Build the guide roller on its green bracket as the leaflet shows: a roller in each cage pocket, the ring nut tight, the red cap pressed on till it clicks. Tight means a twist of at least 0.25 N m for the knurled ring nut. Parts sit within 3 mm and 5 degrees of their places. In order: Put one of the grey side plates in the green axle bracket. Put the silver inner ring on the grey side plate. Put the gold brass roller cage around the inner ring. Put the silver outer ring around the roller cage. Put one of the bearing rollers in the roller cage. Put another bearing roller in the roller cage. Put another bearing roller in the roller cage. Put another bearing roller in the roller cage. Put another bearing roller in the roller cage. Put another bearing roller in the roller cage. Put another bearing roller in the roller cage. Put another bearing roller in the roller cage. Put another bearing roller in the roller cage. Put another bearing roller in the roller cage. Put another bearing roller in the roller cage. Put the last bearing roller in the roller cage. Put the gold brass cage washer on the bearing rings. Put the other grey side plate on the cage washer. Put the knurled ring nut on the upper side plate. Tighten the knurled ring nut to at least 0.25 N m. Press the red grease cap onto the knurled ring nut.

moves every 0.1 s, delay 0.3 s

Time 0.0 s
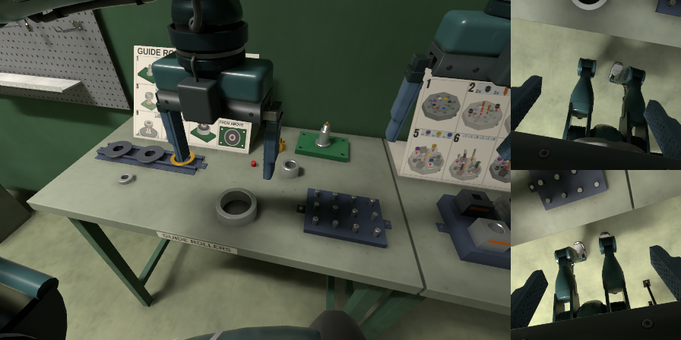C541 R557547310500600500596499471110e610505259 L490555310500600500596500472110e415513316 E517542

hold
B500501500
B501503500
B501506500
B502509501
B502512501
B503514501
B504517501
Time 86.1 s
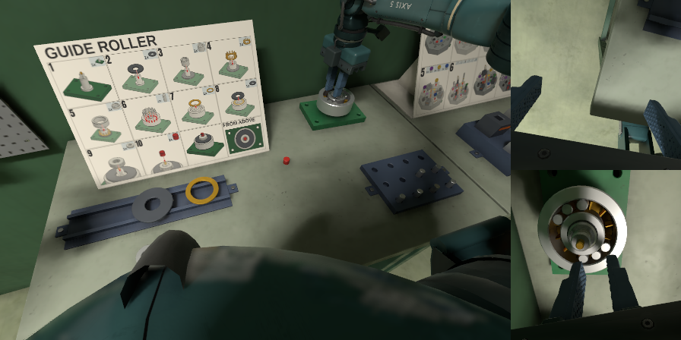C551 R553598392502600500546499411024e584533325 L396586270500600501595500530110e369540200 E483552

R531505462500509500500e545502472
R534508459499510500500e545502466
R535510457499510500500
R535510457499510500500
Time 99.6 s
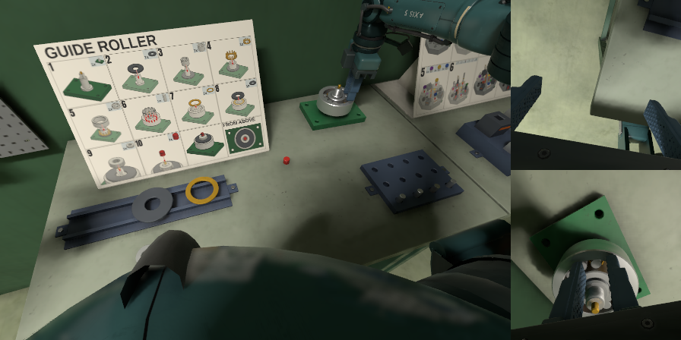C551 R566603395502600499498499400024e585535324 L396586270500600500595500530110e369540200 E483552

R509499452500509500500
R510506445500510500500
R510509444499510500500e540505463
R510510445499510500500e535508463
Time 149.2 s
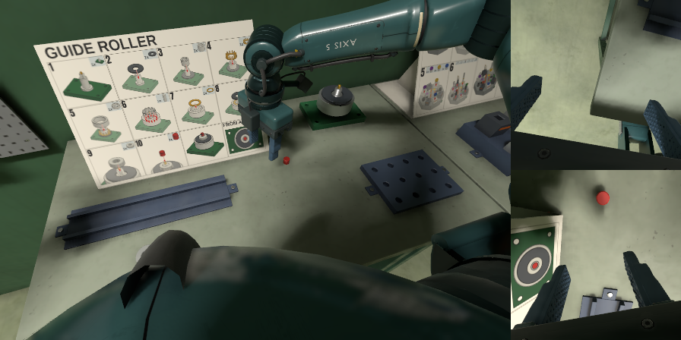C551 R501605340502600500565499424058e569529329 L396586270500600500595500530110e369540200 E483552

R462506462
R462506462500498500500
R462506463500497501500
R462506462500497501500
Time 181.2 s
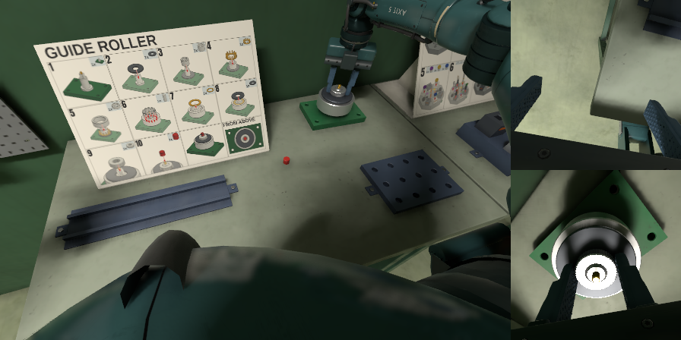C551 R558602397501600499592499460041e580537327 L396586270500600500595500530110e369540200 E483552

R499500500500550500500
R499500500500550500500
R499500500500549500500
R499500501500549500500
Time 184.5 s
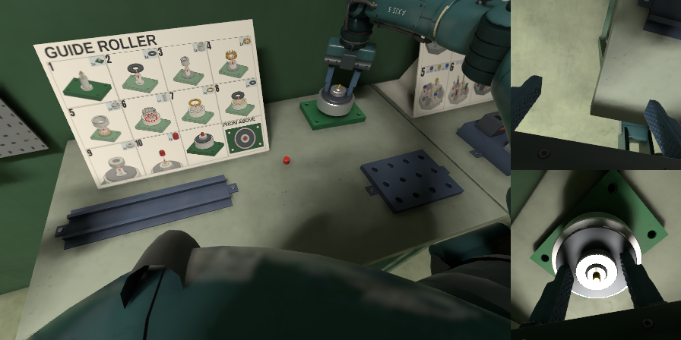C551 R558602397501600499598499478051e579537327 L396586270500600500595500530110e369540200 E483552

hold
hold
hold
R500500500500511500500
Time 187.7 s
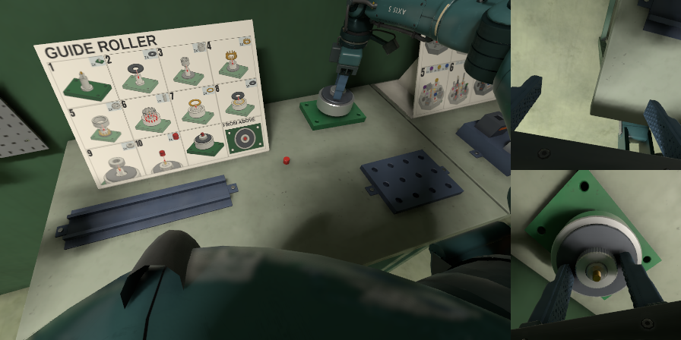C551 R558603397501600499491499400051e579537327 L396586270500600501595500530110e369540200 E483552

R500501500500451500500
R500500500500450500500
R500500500500450500500
R500500500500454500500
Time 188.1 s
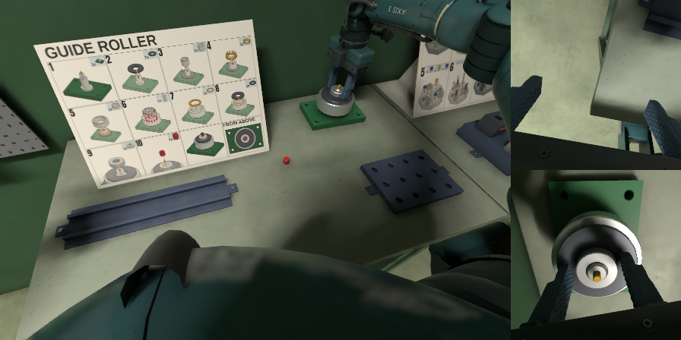C551 R558603397501600499560499420051e580537327 L396586270500600500595500530110e369540200 E483552

R501500500500471500500
R500500500500488500500
R500500500
R500500500500500500484
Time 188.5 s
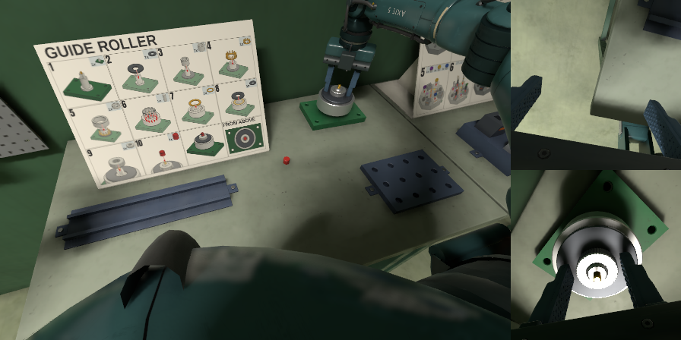C551 R558603397501600499595499469051e580538327 L396586270500600501595500530110e369540200 E483552

R500500500
hold
hold
R500500500500504500500
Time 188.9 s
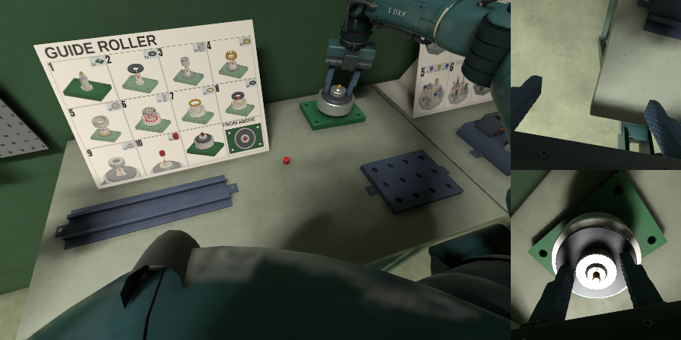C551 R558603397501600499598499480042e580538327 L396586270500600501595500530110e369540200 E483552

R500500500500519500491
R500500500500536500500e499495500
R500500500500544500500
R499500500500546500500
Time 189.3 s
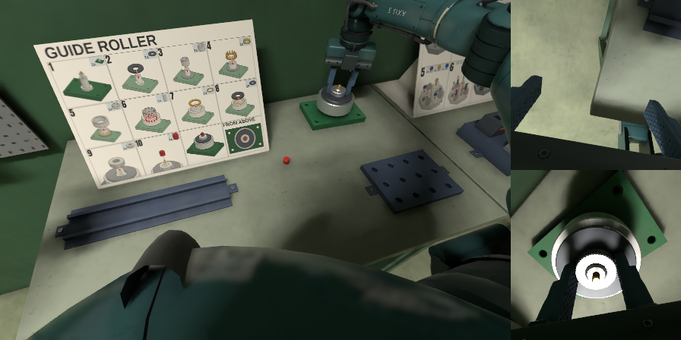C551 R558603397501600499598499478040e580538327 L396586270500600501595500530110e369540200 E483552

R499500500500546500500
R499500500500546500500
R499500500500546500500
R499500501500546500500
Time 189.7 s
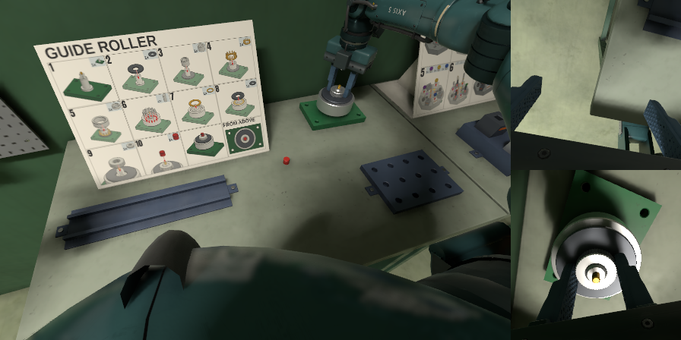C551 R558603397501600499569499428040e580537327 L396586270500600501595500530110e369540200 E483552

R499500501500546501500
R499500501500545501500
R499500501500539501500
R499500501500531501500
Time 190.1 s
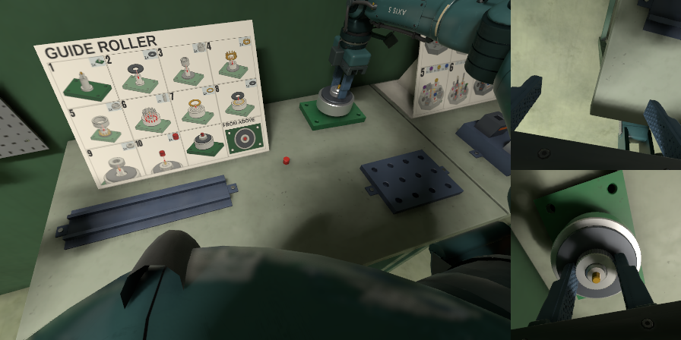C551 R558603397502600499501499400040e580536327 L396586270500600501595500530110e369540200 E483552

R499500501500519501500
R500500501500509500500
hold
hold
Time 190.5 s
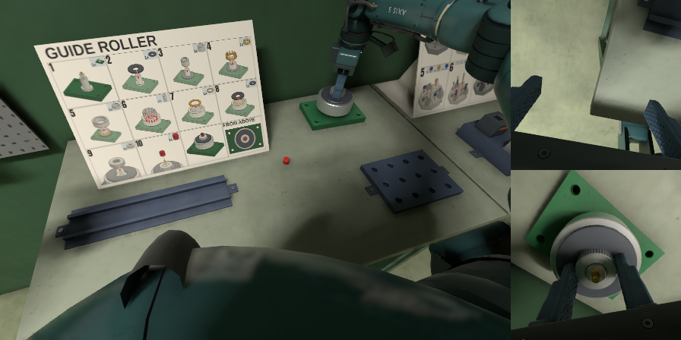C551 R558603397501600499457500410041e580536327 L396586270500600501595500530110e369540200 E483552

hold
hold
R501500501
hold
hold
R501500501500502500512
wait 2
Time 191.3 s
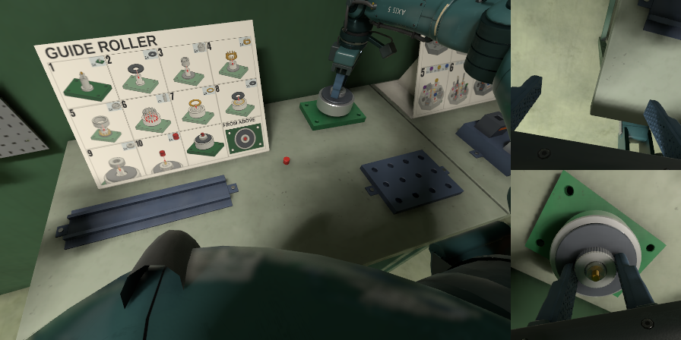C551 R558603397501600499452500412041e579536327 L396586270500600501595500530110e369540200 E483552

hold
hold
hold
hold
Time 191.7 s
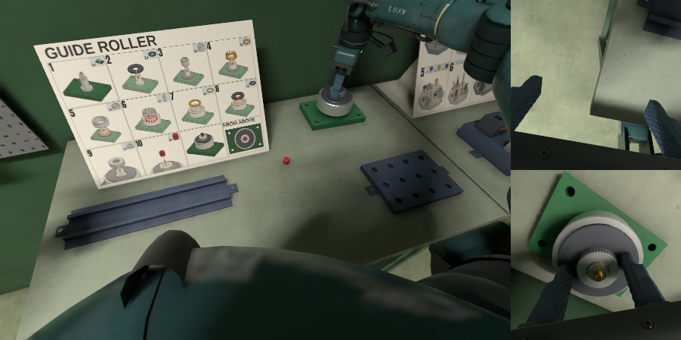C551 R558603398501600499450500413053e579536327 L396586270500600501595500530110e369540200 E483552

hold
hold
R499500500
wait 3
R500486499500498500500
R500473498500496500500
R496468494501492500500
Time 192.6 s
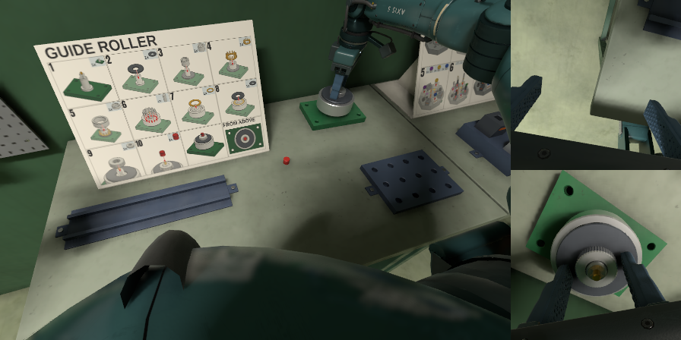C551 R558603397501600499450500413053e579536327 L396586270500600501595500530110e369540200 E483552

R491474488500489500479e510482493
R482490477500487500500
R475507467499485500500
R471520462499483500500
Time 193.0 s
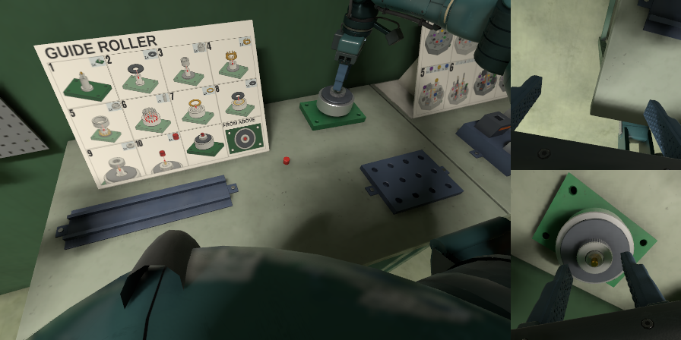C551 R557593396501600500458500409053e582530325 L396586270500600501595500530110e369540200 E483552

R470525462500482500500
R470528462500482500500
R469527462499483500500
R468525460499482500500
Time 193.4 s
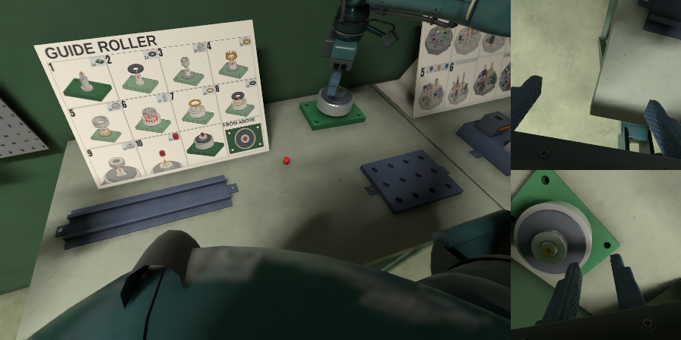C551 R546596382501600500480500402032e589530322 L396586270500600500595500530110e369540200 E483552

R468522459499482500500
R469517459500482501500e495502503
R469514460500483501500e490499505
R475509468499487500500
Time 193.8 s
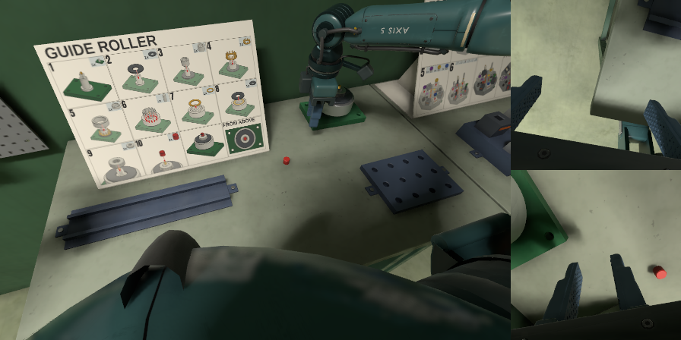C551 R535606368502600500503500400032e590532322 L396586270500600500595500530110e369540200 E483552

R483505478499491500500
R491502488
hold
R500500500500500500500
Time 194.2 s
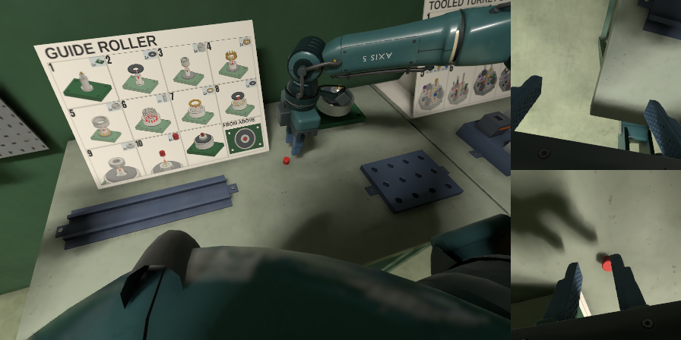C551 R522612351502600499528499404032e586532324 L396586270500600500595500530110e369540200 E483552

hold
R500502500
R500513501
R500524501
R500523501
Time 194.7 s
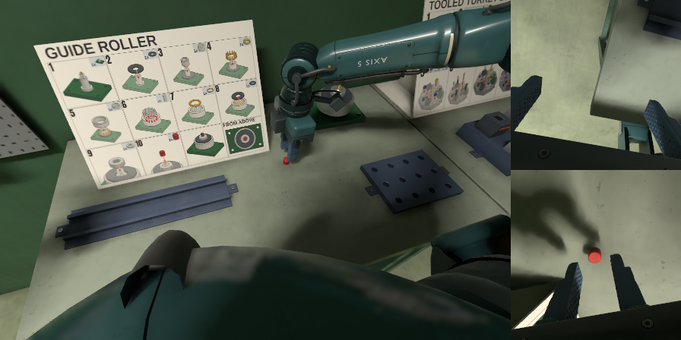C551 R520613349501600499530499405032e586532324 L396586270500600500595500530110e369540200 E483552

R500513500500500500477
R500505500
hold
hold
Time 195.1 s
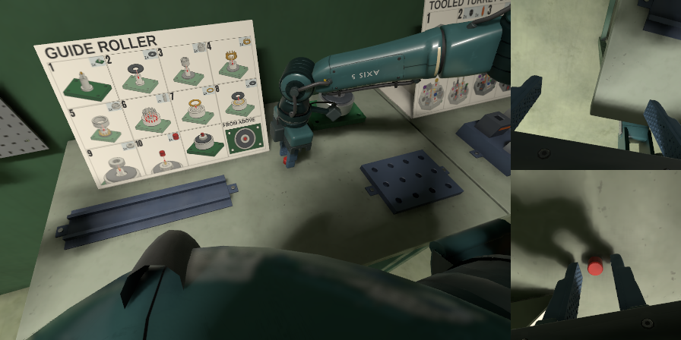C551 R520621349501600499530499405030e584536325 L396586270500600500595500530110e369540200 E483552

R502487503
R506473508
R515465519
R524466528
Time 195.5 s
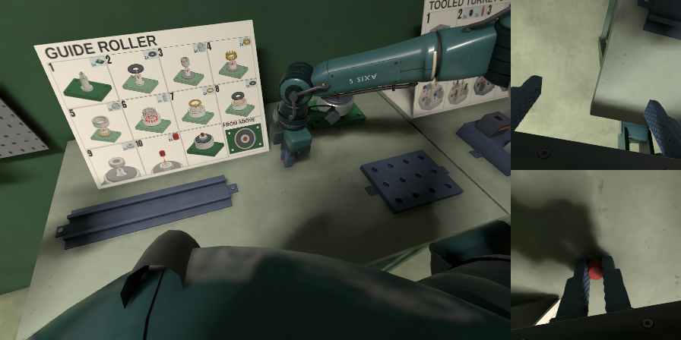C551 R520621349502600499530499405015e585536325 L396586270500600501595500530110e369540200 E483552

R529468536
R531472539
R531474540e503492497
R532476540e499491499
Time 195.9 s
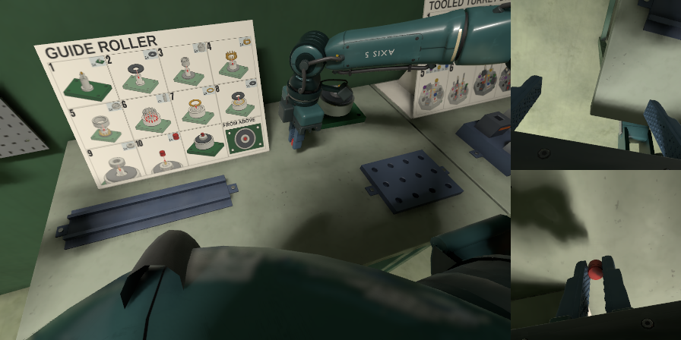C551 R527607358501600499530499405015e590531322 L396586270500600501595500530110e369540200 E483552

R533480541
R534484542501500500500
R534489543
R533495541
